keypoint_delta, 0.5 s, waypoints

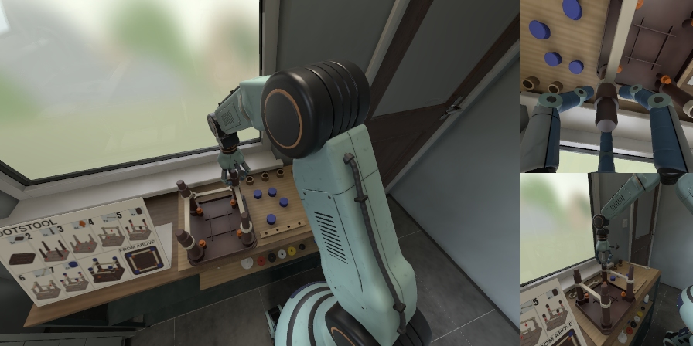R -102 543 455, 2 100 0, -100 2 1, 43, tips 0 -29 146, 25 15 146, -26 15 146. Base. Camera 743, 0 75 66, 100 0 0

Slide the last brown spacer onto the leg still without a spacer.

R509440507512499494486499505t500493500i506503500m494503500 B500500500
